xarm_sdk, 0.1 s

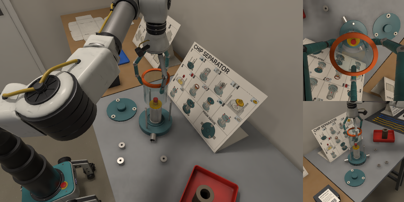R 653 -174 251, 0 0 -100, 4 100 0, 90, tips 0 -52 199, 45 26 200, -43 26 200. Base. Camera 421 -658 705, 28 64 -72, 91 -41 -1
arm.set_servo_cartesian([653.3, -174.3, 250.5, 180.0, 0.0, 177.8])
arm.set_gripper_position(436)
arm.move_thumb(0.0, -51.5, 198.9)
arm.move_index(44.5, 26.0, 199.5)
arm.move_middle(-43.4, 25.8, 199.6)
base.move(0.0, 0.0, 0.0)

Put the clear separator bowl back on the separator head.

arm.set_servo_cartesian([653.7, -175.1, 189.1, 180.0, 0.0, 177.8])
arm.set_gripper_position(363)
arm.move_thumb(0.0, -29.5, 196.8)
arm.move_index(16.5, 7.0, 193.6)
arm.move_middle(-15.4, 7.9, 194.5)
base.move(-0.1, 0.1, 0.0)
